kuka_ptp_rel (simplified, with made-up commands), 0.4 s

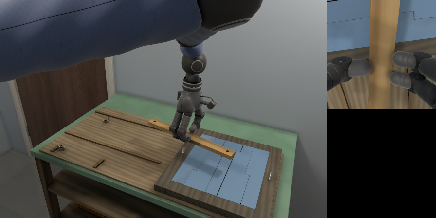R joints 113 44 -126 102 -68 12 -43, 769 -334 114, -1 1 -100, -99 -14 1, 26, tips 0 -26 158, 15 23 160, -15 23 160. Torso joints 636. Base. Camera 133 -842 648, 63 62 -47, 71 -70 1

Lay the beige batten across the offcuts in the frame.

PTP_REL {A1 -0.13, A2 3.63, A3 -2.19, A4 -8.17, A5 -0.65, A6 1.51, A7 -20.67}
GRIP(11.6)
